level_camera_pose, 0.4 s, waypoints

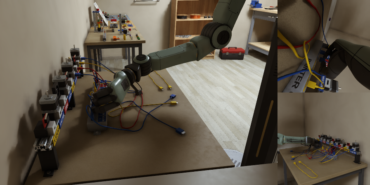R -172 375 670, -91 37 -18, 17 -6 -98, 4, tips 23 39 129, 24 71 131, 8 54 75, -13 52 67. Base. Camera 434, 0 43 90, 100 1 0
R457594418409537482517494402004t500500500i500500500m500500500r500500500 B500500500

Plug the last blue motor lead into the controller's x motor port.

R457595417409537482517494402000t503523488i505477486
